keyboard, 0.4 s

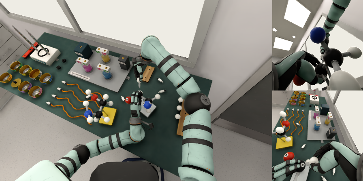R -67 636 401, -7 82 -57, -46 48 75, 18, tips 13 22 104, 18 53 105, 3 53 106. L -77 708 338, 19 17 97, 25 94 -21, 33, tips 13 -16 104, 18 -62 105, 4 -61 105. Base. Camera 850, -11 88 46, 99 13 0

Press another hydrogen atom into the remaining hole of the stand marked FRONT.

R> a5 f7 s8 k1 q1 j1 x15 L> x15
